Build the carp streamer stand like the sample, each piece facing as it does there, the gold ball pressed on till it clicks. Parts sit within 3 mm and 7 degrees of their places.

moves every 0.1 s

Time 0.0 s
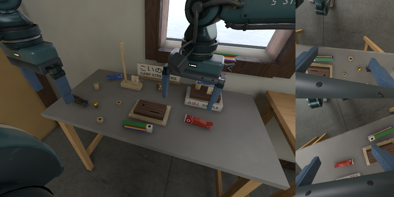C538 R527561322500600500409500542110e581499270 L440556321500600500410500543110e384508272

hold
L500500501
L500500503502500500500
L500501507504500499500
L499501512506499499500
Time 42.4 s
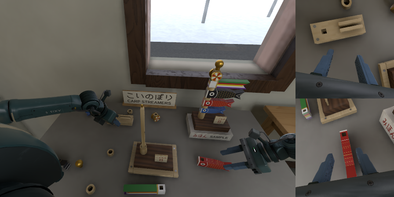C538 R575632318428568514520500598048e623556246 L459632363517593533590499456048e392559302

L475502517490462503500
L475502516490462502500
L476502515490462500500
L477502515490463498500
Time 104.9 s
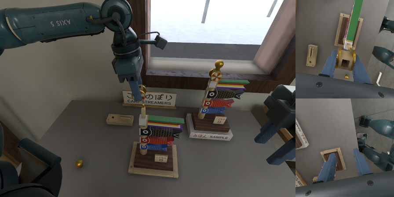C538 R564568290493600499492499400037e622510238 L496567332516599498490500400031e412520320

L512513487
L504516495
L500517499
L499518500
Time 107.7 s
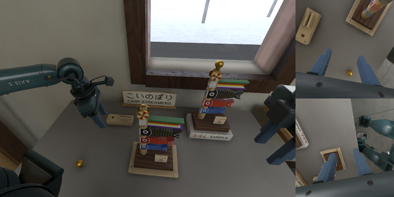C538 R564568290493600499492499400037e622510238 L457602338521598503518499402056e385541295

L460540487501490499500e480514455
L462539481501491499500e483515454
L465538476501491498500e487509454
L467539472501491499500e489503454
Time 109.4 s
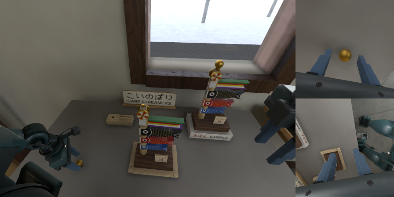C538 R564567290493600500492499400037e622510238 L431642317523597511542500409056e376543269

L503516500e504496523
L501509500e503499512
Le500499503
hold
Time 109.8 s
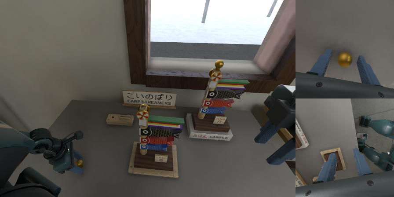C538 R564568290493600499492499400037e622510238 L431646317523597511542500409056e377542275

L500499500500500500460
L500500500500500500460
L500500500500500500460
L500500500500500500460
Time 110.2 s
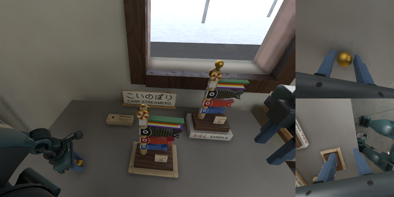C538 R564568290493600499492499400037e622510238 L432646317523597511542500409036e377542275

L500500500500500500464
hold
hold
hold
L500492500
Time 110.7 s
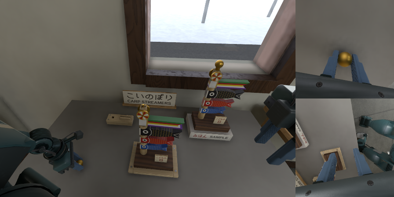C538 R564568290493600499492499400037e622510238 L432646317523597511542500409027e377542275

Re500500500 L500482500e498492490
L503471502
L507462506
L514457514
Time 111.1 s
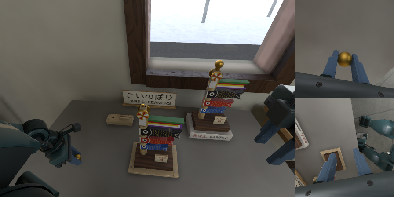C538 R564568290493600499492499400037e622510238 L433634318523597511542500409027e376538268

L522456522
L527456527
L530456528
L533456526
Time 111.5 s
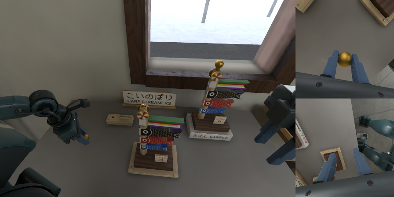C538 R564568290493600499492499400037e622510238 L444614329523597511542500409027e377540275

L536456522500500499500
L538456515
L540456507
L543457499
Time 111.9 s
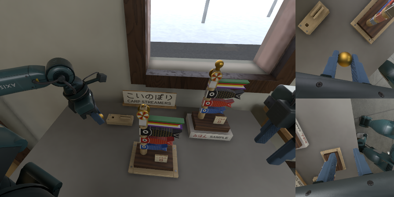C538 R564568290493600499492499400037e622510238 L460595336523597511542500409027e383541291

L544459493
L544460488e527490538
L544461485499501499500e531483537
L542463485
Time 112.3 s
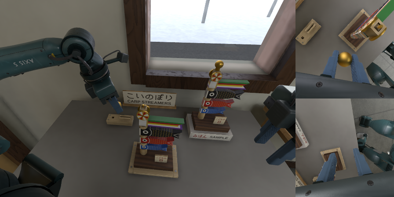C538 R564568290493600499492499400037e622510238 L480577332523597511542500409027e395536309

L538467486
L528476489
L517485493
L508493497
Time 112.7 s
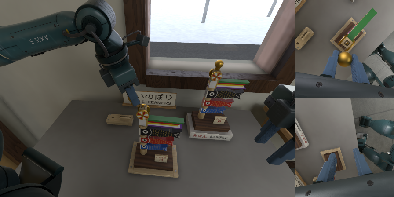C538 R564567290493600499492499400037e622510238 L492565327523597511542500409027e406530319

hold
hold
hold
hold
L507502504
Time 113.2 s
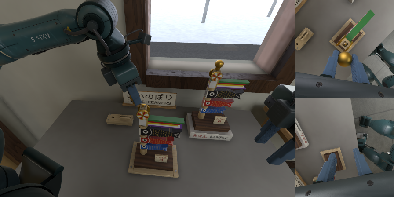C538 R564567290493600499492499400037e622510238 L493565327524597511542500409027e407530319

L514504507
L514508507501500501500
L511511506
L506509503
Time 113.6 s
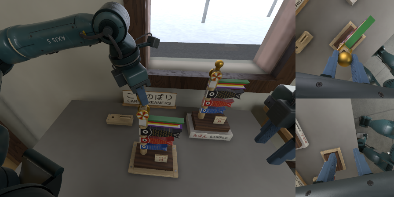C538 R564567290493600499492499400037e622510238 L498568330523597512542501409027e412530323

L501505501
hold
L500501500
hold
hold
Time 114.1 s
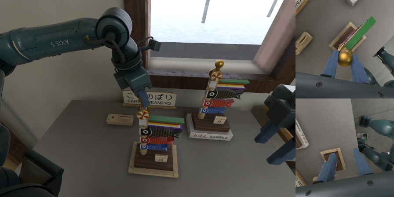C538 R564567290493600499492499400037e622510238 L499570330523597512542501409027e412530323

hold
L500501500
L500503500
L499504500499499500500
L499505500
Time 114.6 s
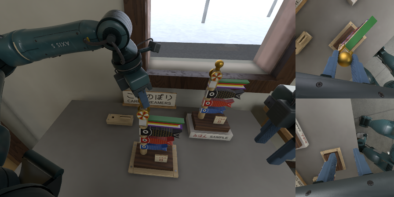C538 R564567290493600499492499400037e622510238 L498571330523597511543500410027e412531323

L500505500500500500500
L500505500
L500506500
L500507500
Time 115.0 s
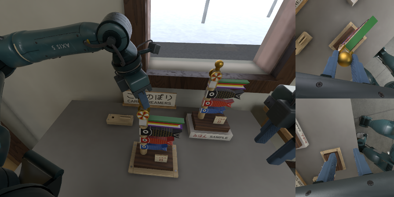C538 R564567290493600500492499400037e622510238 L499572331523596512542501409027e411531323

L500508500
L500509500
hold
hold
L499504500
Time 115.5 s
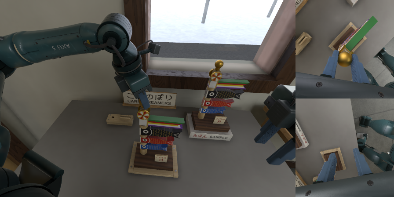C538 R564568290493600500492499400037e622510238 L499572331523596512542501409027e411531323

L500501500499500501518
L501500500
hold
hold
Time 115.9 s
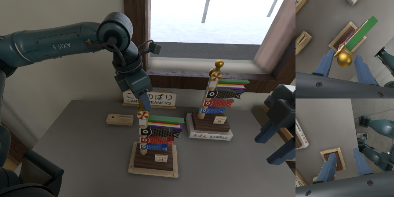C538 R564567290493600499492499400037e622510238 L499572330523597512542501409045e412531323

L500499500
L499494499
L497486498
L493476497500500499500
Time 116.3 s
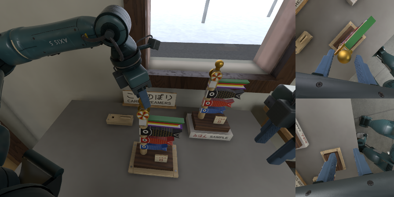C538 R564567290493600499492499400037e622510238 L498567330523597511542501409045e412530323

L490467496501500497500
L485461494504500492500
L481459491506500487500
L479461490507500484500
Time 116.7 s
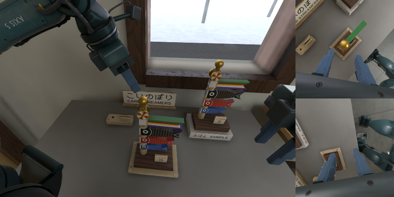C538 R564567290493600499492499400037e622510238 L491550327537591518543500410045e403529316

L480465491508500484500
L485474494506500488500
L492485496503500492500
L497493499
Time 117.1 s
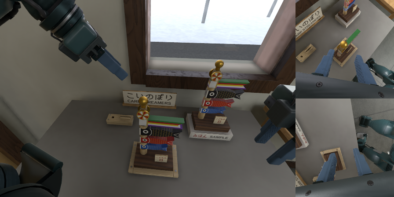C538 R564567290493600499492499400037e622510238 L485541324551582525543500410045e392532305

hold
hold
hold
hold
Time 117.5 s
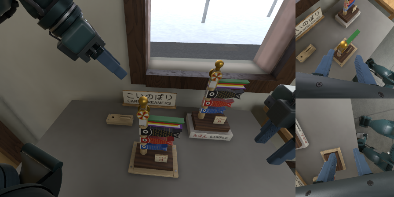C538 R564567290493600499492499400037e622510238 L485540324551582525543500410045e392532305

hold
hold
hold
hold
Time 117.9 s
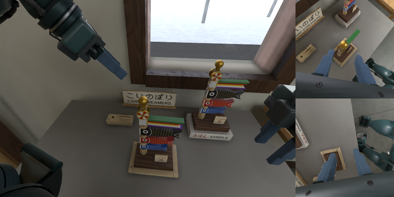C538 R564567290493600499492499400037e622510238 L485540324551582525543500410045e392532305

done
